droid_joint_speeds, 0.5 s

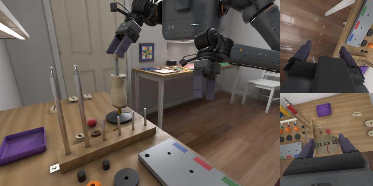R joints 127 4 -123 117 -69 -12 32, 500 -64 277, 60 -15 -78, -24 -97 0, 77. L joints 0 43 -43 142 30 -108 111, 329 224 123, 31 18 -93, 95 -10 30, 94. Torso joints 424. Base. Camera 854 386 297, -70 -64 -31, -67 74 -2

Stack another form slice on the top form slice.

[-0.20, -0.10, -0.14, -0.06, 0.07, -0.20, 0.07, 0.23, 0.00, 0.00, 0.00, 0.00, 0.00, 0.01, 0.00, 0.00, 0.003, 0.000, 0.000, 0.000]
